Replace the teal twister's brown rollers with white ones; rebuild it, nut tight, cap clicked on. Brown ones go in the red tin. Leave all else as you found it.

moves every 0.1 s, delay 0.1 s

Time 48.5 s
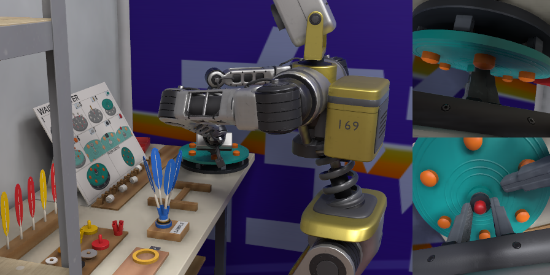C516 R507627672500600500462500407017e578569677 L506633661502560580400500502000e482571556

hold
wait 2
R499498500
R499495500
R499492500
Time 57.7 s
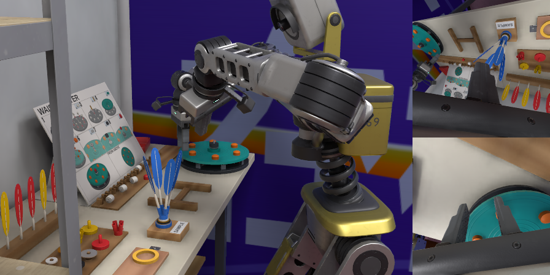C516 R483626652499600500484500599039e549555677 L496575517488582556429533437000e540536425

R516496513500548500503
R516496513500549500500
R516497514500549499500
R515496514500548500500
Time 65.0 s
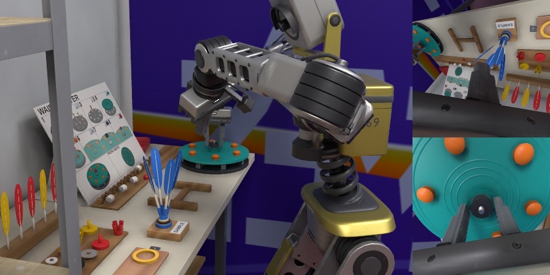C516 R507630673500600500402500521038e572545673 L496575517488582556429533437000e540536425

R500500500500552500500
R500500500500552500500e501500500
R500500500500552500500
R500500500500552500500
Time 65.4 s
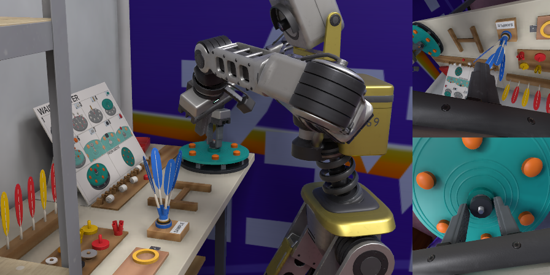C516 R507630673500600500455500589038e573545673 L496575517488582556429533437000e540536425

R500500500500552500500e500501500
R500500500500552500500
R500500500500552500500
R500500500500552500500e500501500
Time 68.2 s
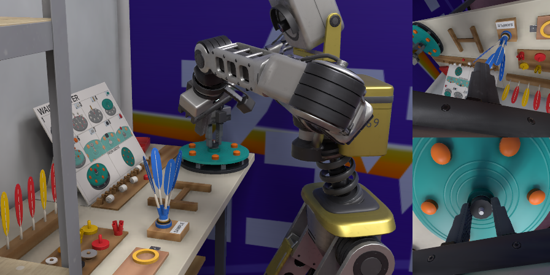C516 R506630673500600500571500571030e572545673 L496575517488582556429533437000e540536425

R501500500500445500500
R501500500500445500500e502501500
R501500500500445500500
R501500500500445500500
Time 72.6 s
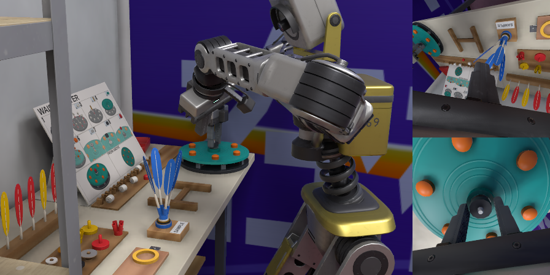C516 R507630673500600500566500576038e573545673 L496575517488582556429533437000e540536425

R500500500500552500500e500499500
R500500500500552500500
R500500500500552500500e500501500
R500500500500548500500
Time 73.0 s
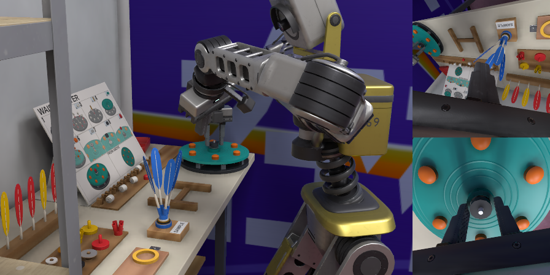C516 R507630673500600500600500507038e572545673 L496575517488582556429533437000e540536425

R500500500500530500500
R500500500500511500500
hold
hold
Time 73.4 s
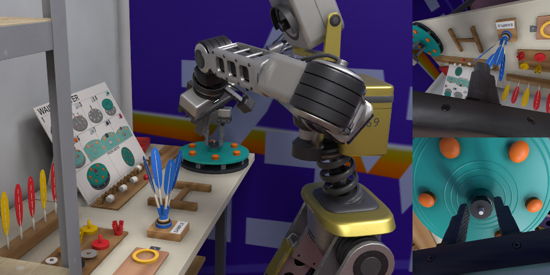C516 R507630673500600500598500480038e572545673 L496575517488582556429533437000e540536425

R500500499500499499462
hold
R500500500500500500500
hold
R500500500500497500500
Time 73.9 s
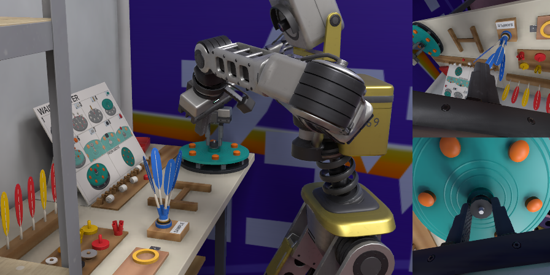C516 R507630672500600500598500480030e572545673 L496575517488582556429533437000e540536425

R500500500500478500500
R500500500500458500500e502501500
R500500500500449500500
R500500500500448500500
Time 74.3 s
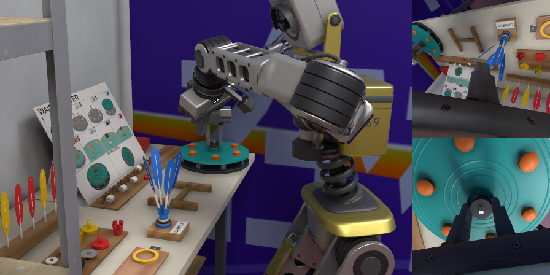C516 R507630672500600500598500522030e572545673 L496575517488582556429533437000e540536425

R500500500500448500500e502501500
R500500500500448500500
R500500500500447500500
R500500500500447500500e502501500
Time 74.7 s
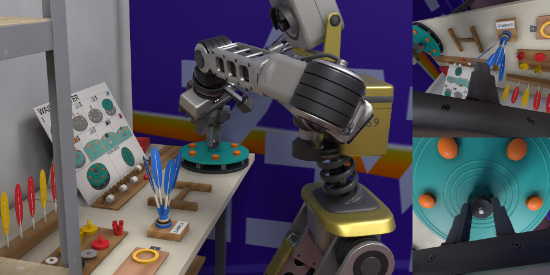C516 R507630672500600500553500585030e572545673 L496575517488582556429533437000e540536425

R500500500500448500500
R500500501500448500500
R500500501500447500500e501501500
R500500501500447500500
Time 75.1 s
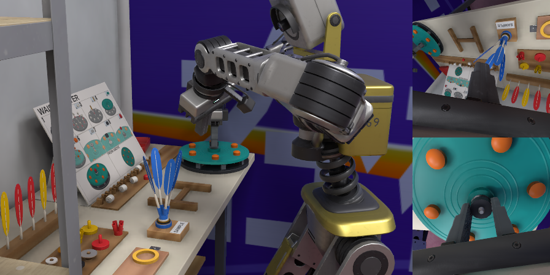C516 R507630672500600500477500597030e573545673 L496575517488582556429533437000e540536425

R500500501500448500500
R500500501500448500500e501501500
R500500501500447500500
R500500501500447500500
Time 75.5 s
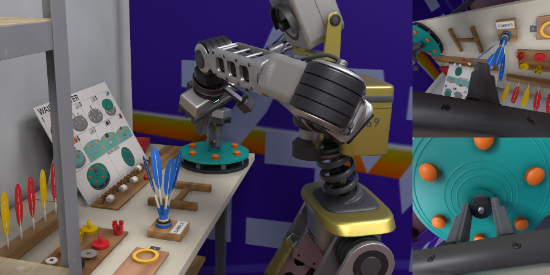C516 R507630672500600500415500552030e573546673 L496575517488582556429533437000e540536425

R500500501500448500500
R500500501500448500500e501501500
R500500501500447500500
R500500501500447500500
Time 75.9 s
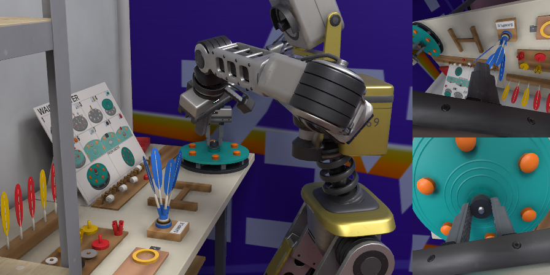C516 R507630672500600500403500476030e573546673 L496575517488582556429533437000e540536425

R500500501500448500500e501501500
R500500501500448500500
R500500501500448500500
R500500501500451500500e501503501
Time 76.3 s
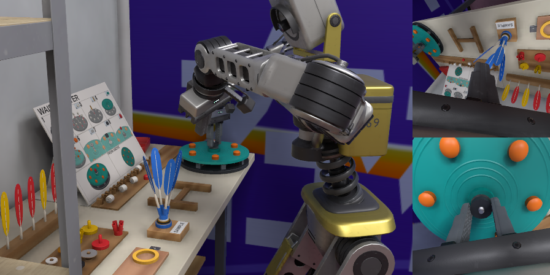C516 R507630672500600500449500414030e573545673 L496575517488582556429533437000e540536425

R500500501500469500500
R500500501500489500500
hold
hold
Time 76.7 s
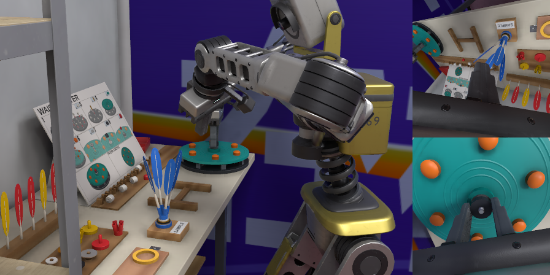C516 R507630672500600500484500401030e573546673 L496575517488582556429533437000e540536425

R500500501500500500510
R500500500500500500508
R500500500
R500500500500501500500
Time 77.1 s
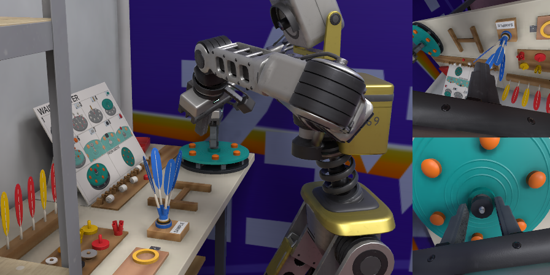C516 R507630673500600500485500401038e573546673 L496575518488582556429533437000e540536425

R500500500500504500500
R500500500500523500500
R500500500500542500500
R500500500500551500500
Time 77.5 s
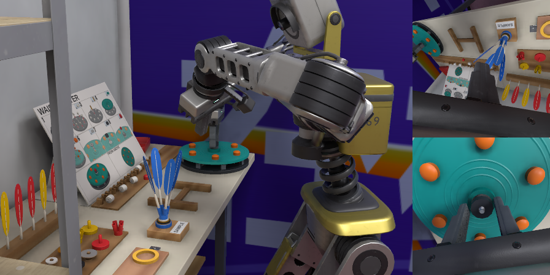C516 R507630673500600500462500408038e573546673 L496575517488582556429533437000e540536425

R500500499500553500500e501502500
R500500499500554500500
R500500500500554500500
R500500500500553500500
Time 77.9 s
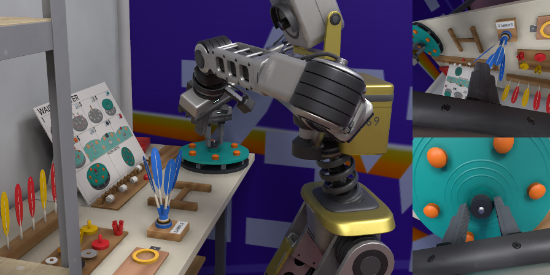C516 R507630672500600500407500463038e573546673 L496575518488582556429533437000e540536425

R500500500500553500500e501502500
R500500500500553500500
R500500500500553500500
R500500500500554500500
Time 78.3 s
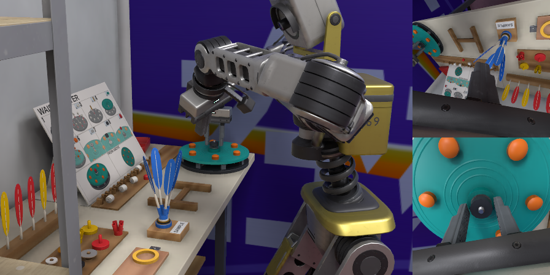C516 R507630672500600500409500541038e573546673 L496575518488582556429533437000e540536425

R500500500500554500500e501501500
R500500500500553500500
R500500500500553500500
R500500500500553500500
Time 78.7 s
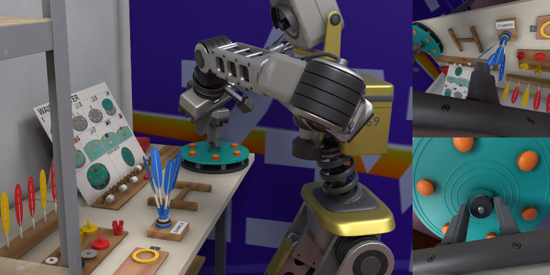C516 R507630672500600500467500594038e573545673 L496575518488582556429533437000e540536425

R500500500500553500500e501501500
R500500500500554500500
R500500500500554500500
R500500500500553500500e500501500
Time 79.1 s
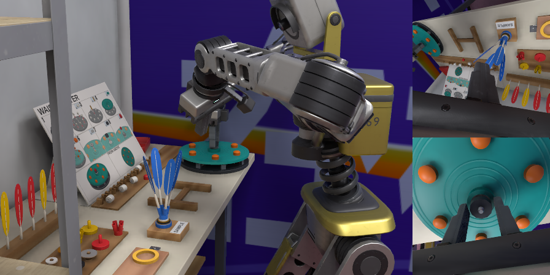C516 R507630673500600500536500593038e573545673 L496575518488582556429533437000e540536425

R500500500500553500500
R500500500500553500500
R500500500500553500500e500500500
R500500500500553500500
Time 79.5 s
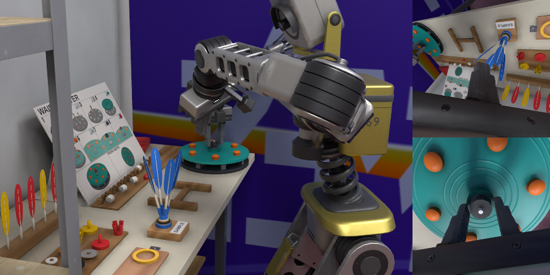C516 R507630673500600500592500539038e572545673 L496575518488582556429533437000e540536425

R500500500500554500500
R500500500500554500500e500501500
R500500500500550499500
R500500500500531500500
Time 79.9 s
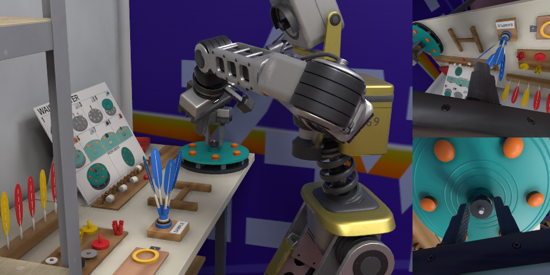C516 R507630673500600500592500460038e573545673 L496575517488582556429533437000e540536425

hold
R500500500500501500500
hold
R500500500500500500462
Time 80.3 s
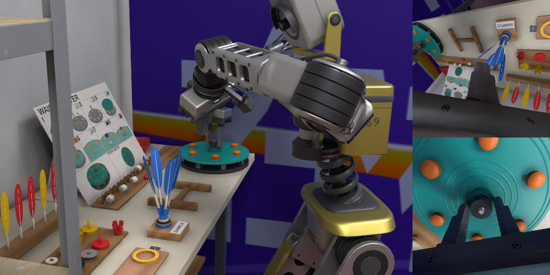C516 R507630673500600500578500437038e572545673 L496575517488582556429533437000e540536425

hold
hold
hold
R500500500500496500500
R500500500500478500500
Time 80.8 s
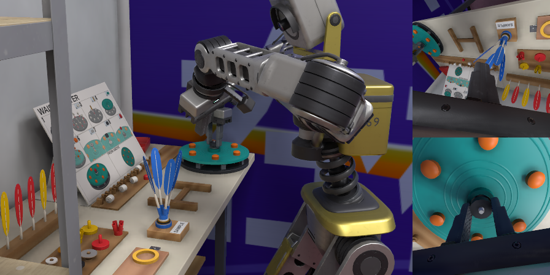C516 R507630672500600500578500437030e572545673 L496575517488582556429533437000e540536425

R500500500500458500500e501502500
R500499500500449500500
R500499500500447500500
R500499500500446500500
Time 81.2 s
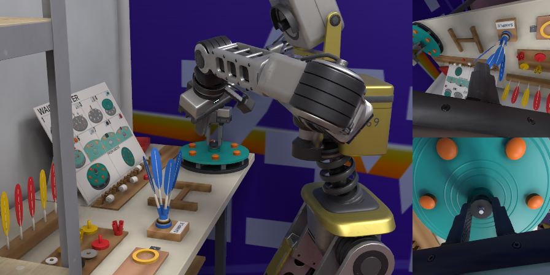C516 R507630673500600500600500494030e572545673 L496575518488582556429533437000e540536425

R500499500500447500500e501501500
R500499500500447500500
R500499500500447500500
R500499500500447500500e502502500
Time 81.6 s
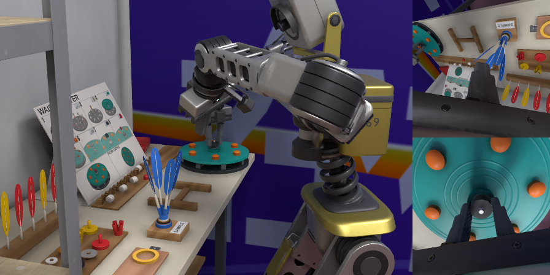C516 R507630672500600500574500568030e572545673 L496575518488582556429533437000e540536425

R500499500500447500500
R501498500500446500500
R501498500500446500500
R500498501500447500500e502501500
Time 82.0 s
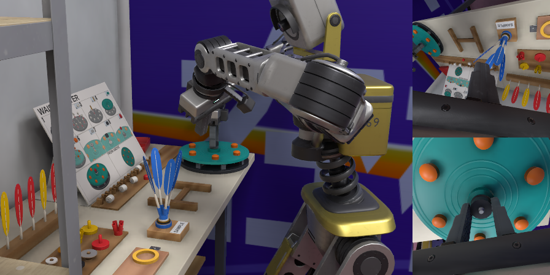C516 R507630672500600500502500600030e572545673 L496575518488582556429533437000e540536425

R500498501500447500500
R500498501500447500500
R500498501500447500500e503501500
R500498501500447501500
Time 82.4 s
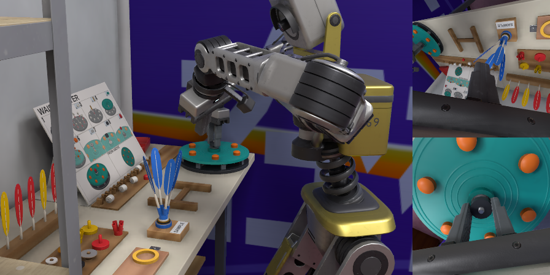C516 R507630672500600500430500571030e573546673 L496575517488582556429533437000e540536425

R500497501500447501500
R500497501500447500500e501501500
R500497501500447500500
R500497501500447501500
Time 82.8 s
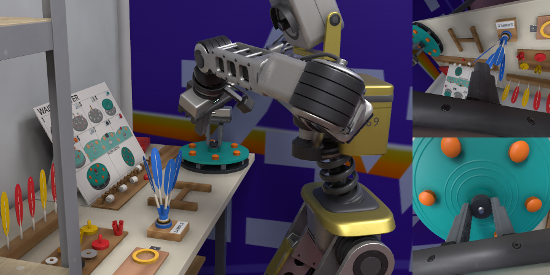C516 R507630672500600500400500499030e573546673 L496575518488582556429533437000e540536425

R500497501500447500500e501501500
R500497501500447500500
R500498501500450501500
R500500500500469500500
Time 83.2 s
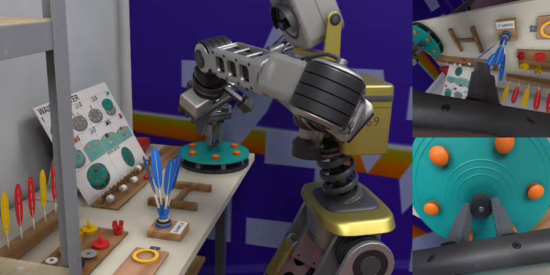C516 R507629673500600500431499428030e573545673 L496575517488582556429533437000e540536425

R500500500501489500500
hold
R500500500500500500500
R500499500
